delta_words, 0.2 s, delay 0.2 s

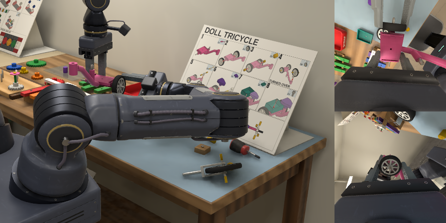R -115 482 1444, -92 1 39, -32 55 -77, 63. L -190 464 1475, -1 100 0, -38 0 -92, 55. Base. Camera 618, 1 36 93, 100 -3 0

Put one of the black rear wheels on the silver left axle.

R right 0 tipaway 0 open 13 L right 0 tipaway 0 close 12
